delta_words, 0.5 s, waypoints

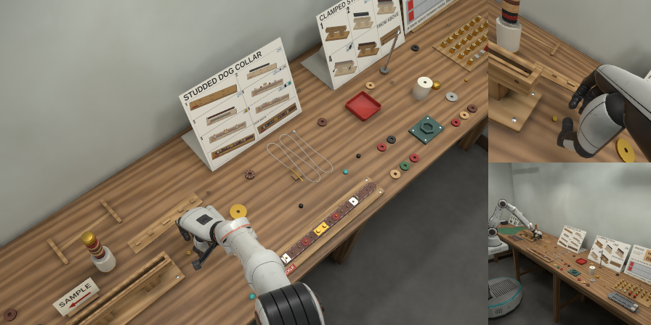R -157 1318 536, -15 99 -5, -64 -6 77, 9, tips 25 45 154, 25 89 157, 9 61 105, -14 57 94, -30 55 85. Base. Camera 1361, 0 85 53, 100 0 0

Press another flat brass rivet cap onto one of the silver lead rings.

R left 2 down 18 away 1 tipleft 1 close 1t500500500i500499500m500501500r500500500l500500500 B500500500
